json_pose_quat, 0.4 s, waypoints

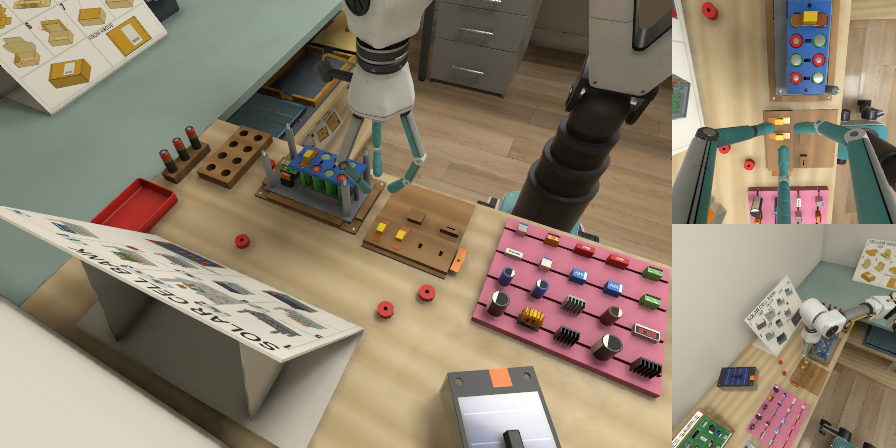R 469 -310 944, 0 -1 -100, -85 53 0, 30, tips 0 -22 199, 18 11 199, -19 10 199. Base. Camera 872 -143 1409, -52 -32 -79, -45 89 -7
{"arm": {"position": [0.469, -0.310, 0.944], "rotation": [0.002, 0.484, -0.875, 0.002], "gripper": 0.030, "thumb": [0.000, -0.022, 0.199], "index": [0.018, 0.011, 0.199], "middle": [-0.019, 0.010, 0.199]}, "base": [0.000, 0.000, 0.000]}

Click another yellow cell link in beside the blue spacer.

{"arm": {"position": [0.481, -0.258, 0.884], "rotation": [0.000, 0.489, -0.873, -0.001], "gripper": 0.029, "index": [0.018, 0.012, 0.199], "middle": [-0.018, 0.011, 0.199]}}
